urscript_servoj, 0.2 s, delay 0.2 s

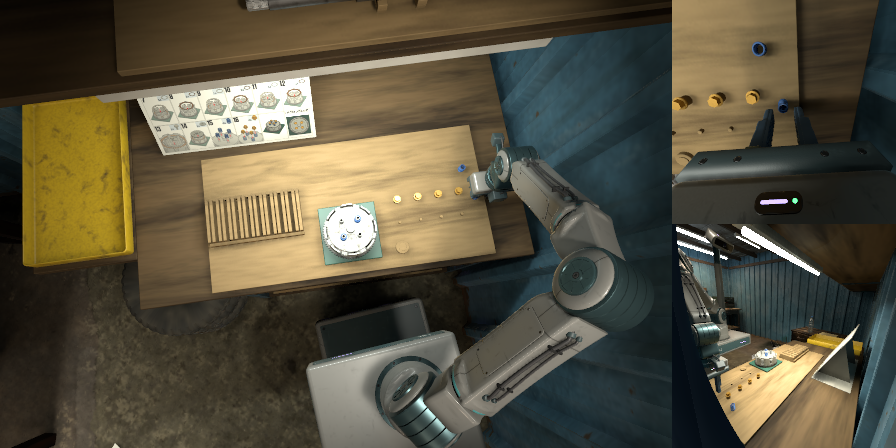R joints 60 45 33 102 -35 43 -3, 478 -306 62, 0 0 -100, -9 -100 0, 27. Torso joints 565. Base. Camera 284 122 1128, 18 -5 -98, -23 -97 0
servoj([1.0497, 0.7904, 0.5739, 1.7841, -0.6059, 0.7488, -0.0600])
rq_move(194)
set_torso([0.565])
set_base([0.000, 0.000, 0.0000])

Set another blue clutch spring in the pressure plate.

servoj([1.0277, 0.8374, 0.5430, 1.7821, -0.6260, 0.7024, -0.0450])
set_base([0.000, 0.000, 0.0004])
